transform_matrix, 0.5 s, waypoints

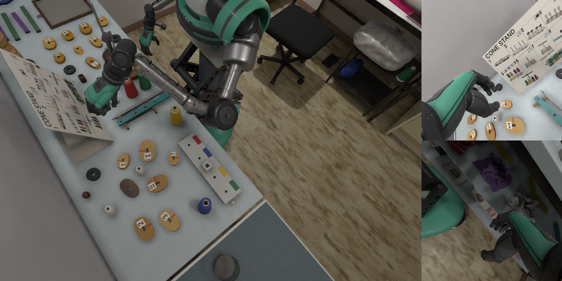R 114 -367 624, -34 -8 -94, 91 25 -35, 60, tips 15 9 124, 21 84 125, 4 85 125, -12 85 122, -28 86 109. L 541 146 1041, 0 0 -100, -99 14 0, 22, tips 15 -28 125, 24 -66 126, 6 -65 125, -10 -40 66, -21 -39 60. Base. Camera 566 635 1698, -30 -28 -91, -79 61 7
right matrix: -0.258 0.905 -0.337 0.114 0.966 0.245 -0.081 -0.367 0.009 -0.346 -0.938 0.624; gripper: 0.060; thumb: 0.015 0.009 0.124; index: 0.021 0.084 0.125; middle: 0.004 0.085 0.125; ring: -0.012 0.085 0.122; little: -0.028 0.086 0.109
left matrix: -0.144 -0.990 -0.002 0.541 -0.990 0.144 0.002 0.146 -0.002 0.002 -1.000 1.041; gripper: 0.022; thumb: 0.015 -0.028 0.125; index: 0.024 -0.066 0.126; middle: 0.006 -0.065 0.125; ring: -0.010 -0.040 0.066; little: -0.021 -0.039 0.060
base: 0.000 0.000 0.000

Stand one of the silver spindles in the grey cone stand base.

right matrix: -0.258 0.906 -0.337 0.114 0.966 0.245 -0.081 -0.367 0.009 -0.346 -0.938 0.624; thumb: 0.015 0.010 0.125; index: 0.021 0.085 0.125; ring: -0.012 0.084 0.122
left matrix: -0.526 -0.851 0.006 0.488 -0.851 0.526 0.002 -0.028 -0.005 -0.004 -1.000 0.973; index: 0.024 -0.065 0.125
